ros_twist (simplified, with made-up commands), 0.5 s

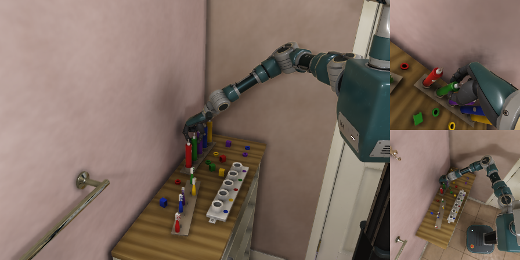R 524 -491 985, 0 1 -100, 97 -26 0, 24, tips 15 26 124, 23 64 126, 6 66 125, -10 40 66, -22 39 60. Base. Camera 489 792 1703, 2 -89 -46, -100 -3 1

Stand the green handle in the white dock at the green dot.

twist: {linear: {x: -0.001, y: -0.001, z: 0.001}, angular: {x: 0.00, y: 0.00, z: 0.00}}
gripper: {position: 0.005}
thumb: {thumb_x: 0.002, thumb_y: 0.022, thumb_z: -0.006}
index: {index_x: 0.000, index_y: -0.007, index_z: -0.002}
middle: {middle_x: 0.000, middle_y: -0.009, middle_z: -0.003}
ring: {ring_x: 0.000, ring_y: 0.000, ring_z: -0.006}
little: {little_x: 0.002, little_y: 0.000, little_z: -0.006}
cmd_vel: {linear: {x: 0.000, y: 0.000}, angular: {z: 0.000}}
